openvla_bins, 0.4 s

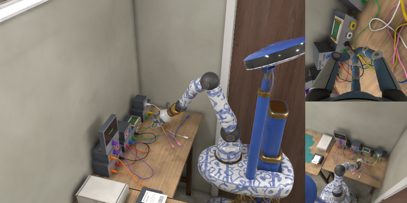R 19 136 2083, -61 44 66, 64 76 9, 1, tips 0 -4 145, 11 4 146, -10 3 146. Base. Camera 2189, -4 -84 -54

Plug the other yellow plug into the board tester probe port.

105 140 187 134 107 126 10 128 128 128 128 127 127 129 128 128 128 128 128
